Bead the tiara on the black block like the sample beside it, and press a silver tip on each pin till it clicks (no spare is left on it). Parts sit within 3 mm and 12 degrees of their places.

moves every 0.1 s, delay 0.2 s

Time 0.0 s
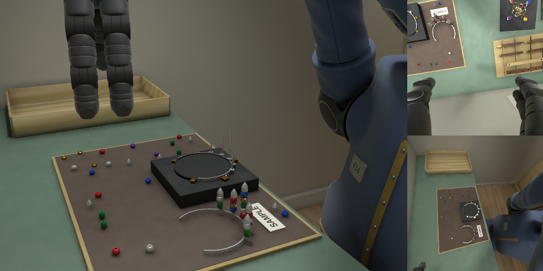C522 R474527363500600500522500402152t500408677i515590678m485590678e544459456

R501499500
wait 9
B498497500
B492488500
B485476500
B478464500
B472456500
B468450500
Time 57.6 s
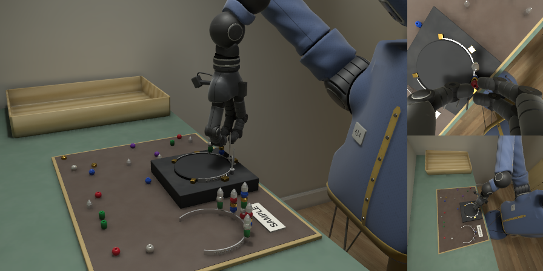C522 R513600486500600500550500587001t500486658i515513660m485507659e515486594

hold
hold
R501499499t500502499
R501500499t500501500i500499500
R502499499t500499500i500501500m500501500
R501496499t500498500i500502500m500503500
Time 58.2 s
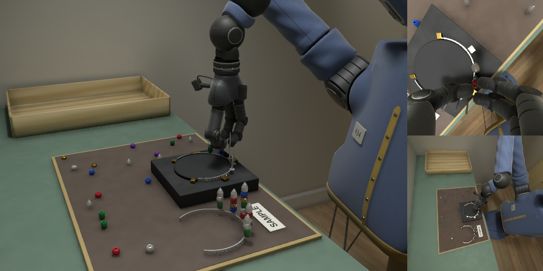C522 R513601486500600500550500587001t500486658i515513660m485507659e515485593

R501489500t500496499i500503499m500504500
R500483502t500495500i500504500m500505500
R495478513i500504500m500508501
R489479525m500507501
R485486536m500505501e515504537
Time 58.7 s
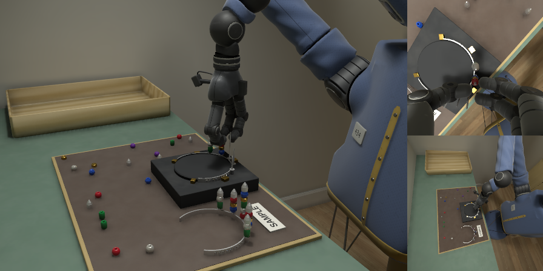C522 R513597487500600499550500587009t500482658i515516660m485511659e517484595

R483496541m500503501e514509538
R482503542e510513538
R481507542e508516536
R482511541e506518534
R483516540e505520532
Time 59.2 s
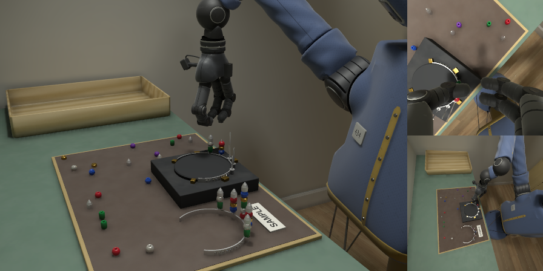C522 R506592503501600499550501587016t500480658i515519660m485518660e524487613

R484521538
R485525534
R489527526
R493526517e495518513
R497520508e496511506
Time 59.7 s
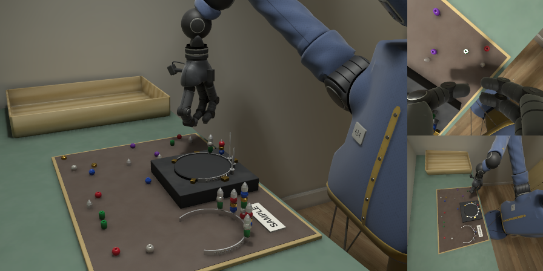C522 R495602526501600499550500587016t500480658i515519660m485519660e526498630

R500513502
R501506500
hold
hold
R501498499
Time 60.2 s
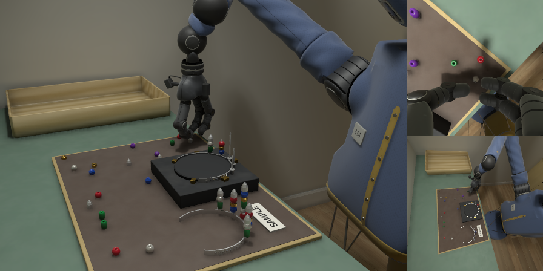C522 R493612531500600500550500587016t500480658i515519660m485519660e524504633

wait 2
R501506499
R501512499t500505500i500496500m500496500
R500512500i500495500m500495500
R500507500t500505500i500495500m500495500
Rt500503500i500495500m500495500
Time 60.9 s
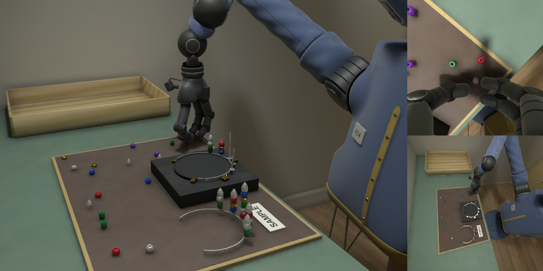C522 R493615531500600500550500587015t500481658i515518660m485518660e523505633

R502500499t500503500i500495500m500495500
Rt500503500i500495500m500495500
R501499499t500499500i500499500m500499500
Rt500503497i500497497m500498498
Rt500506495i500494496m500496497
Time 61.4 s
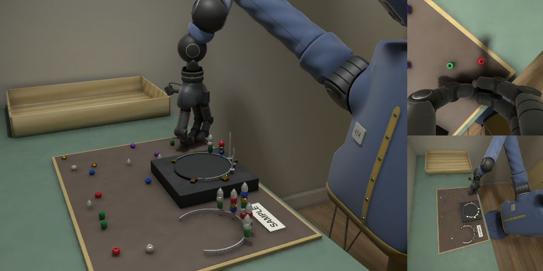C522 R493617531500600500550500587003t500486659i515512661m485510660e522506633

R501497499t500509494i500492495m500494496
R502490498
R503480495t500509495i500490495e506491499
R508470485e507482491
R513464473t500509495i500489495m500499500e505477482
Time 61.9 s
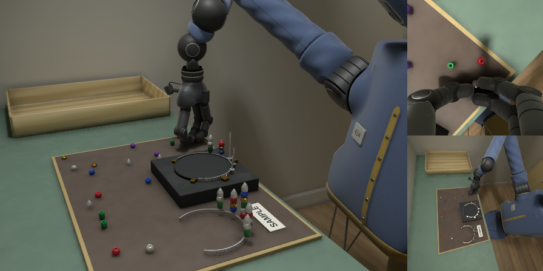C522 R493616531500600500550500587000t500487658i515513660m485504657e522506633

R517465464m500498500e501476474
R519469459e499477470
R521474456e497478467
R522477454t500509495i500487494e496480465
R523480453e494482463
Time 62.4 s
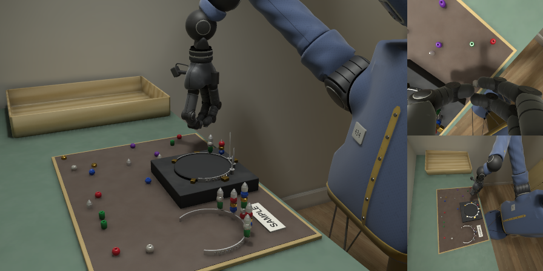C522 R500600516500600500550500587000t500487658i515514661m485503656e524493622

R523484453e493485463
R521490457e492489466
R517496464e492494472
R511502476
R506505487
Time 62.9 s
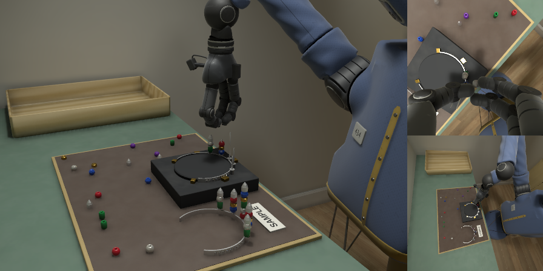C522 R511591493500600501550500587000t500487659i515513662m485502656e522482601

R503504495
hold
hold
hold
R501500499t500513492i500484491m500496498
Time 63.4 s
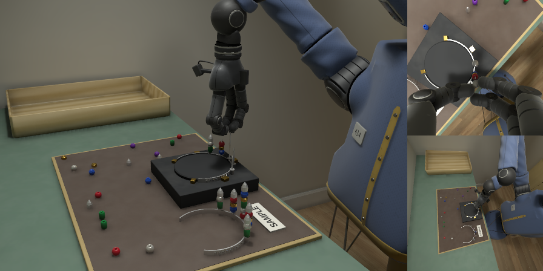C522 R514592486500600500550500587000t500487659i515513662m485502656e520482595

R500502499t500514492i500483491m500495498
R499504500i500482490
R499504500t500514491m500496498
R500504500
R501505499
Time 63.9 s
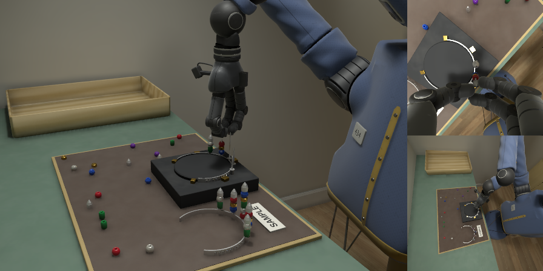C522 R513594486500600500550500587000t500488659i515514662m485501656e519483595

R501505499
R501505499
R501505500t500514491i500481489m500496497
R501506500
R501506500
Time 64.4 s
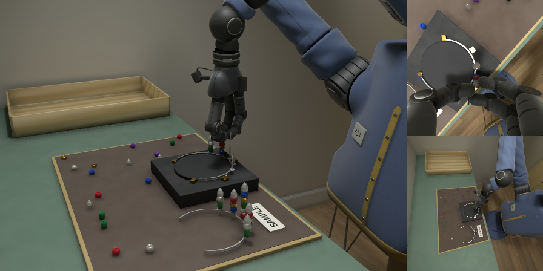C522 R513596486500600500550500587000t500488659i515514662m485501656e517484594

R501507500
R501506500
R501506500
Rt500515491i500482492
hold
hold
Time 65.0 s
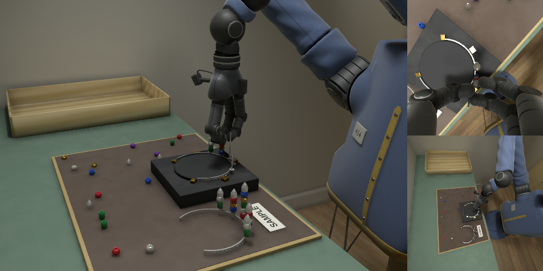C522 R513598486500600500550500587000t500488659i515514661m485501656e516485594

R501502500t500508496i500490496m500498499
R501498500t500499500i500499500m500499500e502499502
R501497500t500498500i500501500m500502500
R501496500t500497500i500503500m500503500
R501489500t500496500i500505500m500504500
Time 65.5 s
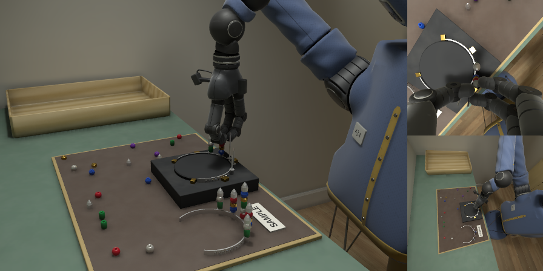C522 R513597486500600500550500587000t500488659i515514662m485501657e517484594

R500482501t500493499i500508499m500513501
R495476511500503500500i500503499m500514503
R488475523500506500500
R481483534500509500500t500499500i500499499m500506502e515503534
R477494540501511500500i500499499m500503501e512508535
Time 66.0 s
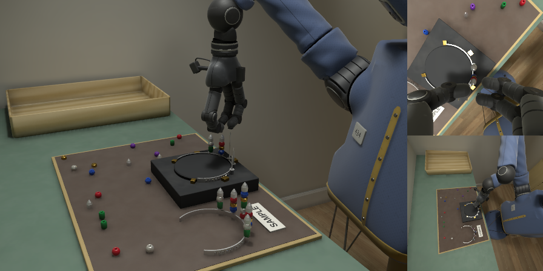C522 R511590489500600499552500585015t500480658i515520661m485514658e520482597

R476503541501513500500m500502501e508513535
R477508541501513501500e512509532
R477512541501513501500e516504529
R478514540501513501500e512509528
R479518538501513501500e503517527
